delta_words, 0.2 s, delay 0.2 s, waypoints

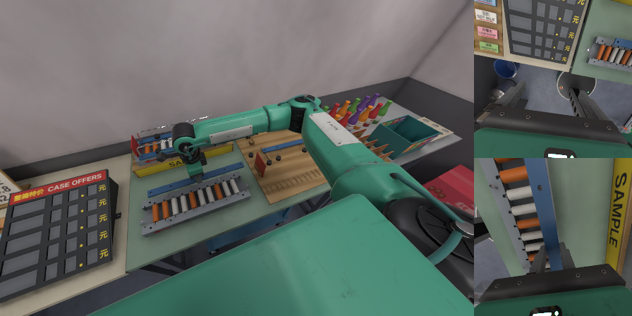R -152 528 344, 0 100 0, -37 0 93, 27. L -493 301 45, 0 100 0, 93 0 38, 110. Base. Head -22 50. Camera 1474, 0 77 64, 100 0 0

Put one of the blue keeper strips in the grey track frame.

R left 28 down 32 near 10 cw 1 close 9 L right 1 tipaway 0 B500500500 E500500
